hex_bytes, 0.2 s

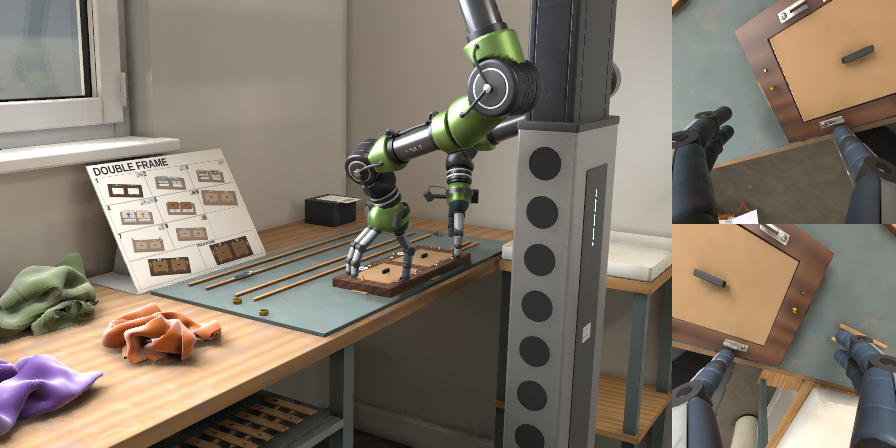R 296 450 1930, 2 98 17, 9 -17 98, 112, tips 0 -66 145, 12 64 147, -12 64 146. L 93 449 1647, -15 99 -7, 89 17 41, 112, tips 0 65 145, 12 -64 147, -12 -64 147. Base. Camera 508, 0 21 98, 100 0 0

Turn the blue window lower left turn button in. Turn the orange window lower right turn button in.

86D81A8048008008001B18008008008008008008008008008647E480A8008008001BF800800800800800800800800800800800800
